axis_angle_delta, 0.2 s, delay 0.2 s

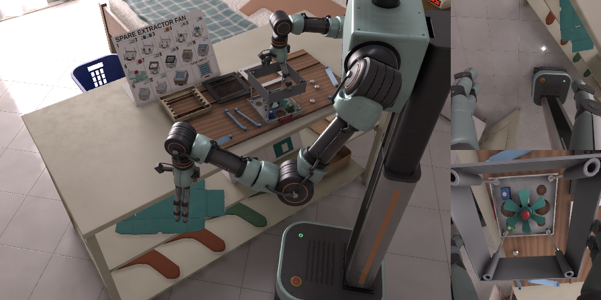R 333 -345 168, 0 0 -100, 61 -79 0, 126, tips 0 -92 134, 12 90 137, -12 89 136. L 512 318 193, 0 0 -100, 0 -100 0, 126, tips 0 75 145, 12 -74 147, -12 -74 147. Base. Camera 221 1083 1214, 16 -68 -71, -98 -20 -2

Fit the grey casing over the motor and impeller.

right position: -0.1 0.0 -1.0; thumb: 0.0 1.0 0.6; index: 0.0 -0.8 0.4; middle: 0.0 -0.8 0.4
left position: 0.0 0.0 0.0
base: 0.0 0.0 0.0
